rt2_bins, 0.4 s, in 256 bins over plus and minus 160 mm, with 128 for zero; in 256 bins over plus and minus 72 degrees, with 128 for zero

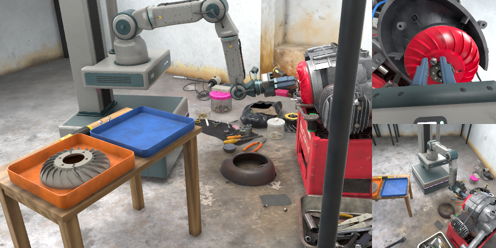R 749 27 408, 98 13 17, -7 -57 82, 21. Base. Camera 746 -1589 952, -25 87 -42, 97 25 -6

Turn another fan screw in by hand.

0 129 128 129 81 120 121 206 128 128 128
